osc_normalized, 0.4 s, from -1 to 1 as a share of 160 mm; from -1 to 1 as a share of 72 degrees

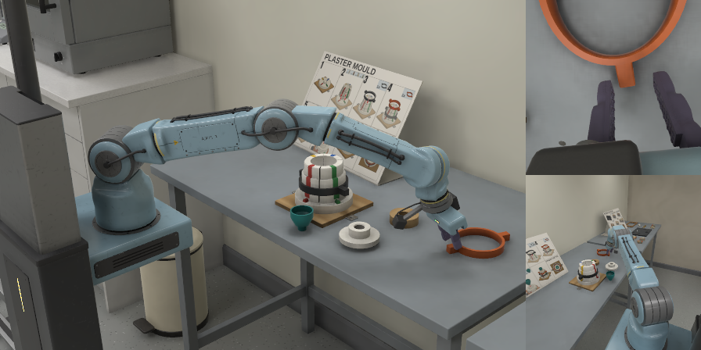R 540 -601 888, 32 -11 -94, -33 -94 0, 34. Base. Camera -694 -1514 1714, 56 72 -41, 78 -63 -4

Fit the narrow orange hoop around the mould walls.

[0.012, -0.039, -0.121, 0.002, 0.000, 0.007, 0.05, 0.000, 0.000, 0.000]
